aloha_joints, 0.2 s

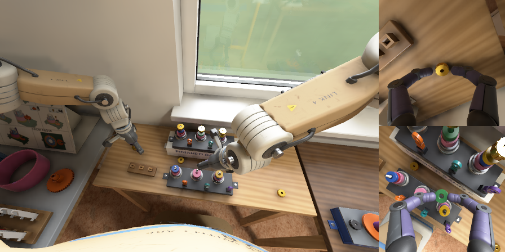R joints 102 0 -118 120 -58 -29 -95, 338 -39 87, 35 21 -91, 51 -86 0, 20, tips 0 -19 130, 0 17 130. L joints 89 34 -117 92 -61 -4 23, 395 282 4, 0 -1 -100, 58 81 0, 33, tips 0 25 130, 0 -24 131. Torso joints 462. Base. Camera 99 11 584, 61 8 -79, 12 -99 0
[1.551, 0.585, -2.050, 1.605, -1.056, -0.064, 0.394, 0.26, 0.000, 0.025, 0.130, 0.000, -0.024, 0.131, 1.779, -0.007, -2.063, 2.087, -1.017, -0.499, -1.663, 0.16, 0.000, -0.019, 0.130, 0.000, 0.017, 0.130, 0.462, 0.000, 0.000, 0.000]

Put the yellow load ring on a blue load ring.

[1.551, 0.585, -2.050, 1.605, -1.056, -0.064, 0.394, 0.26, 0.000, 0.025, 0.130, 0.000, -0.024, 0.131, 1.825, 0.009, -2.017, 2.121, -0.987, -0.443, -1.798, 0.04, 0.000, -0.011, 0.125, 0.000, 0.004, 0.124, 0.462, 0.000, 0.000, 0.000]
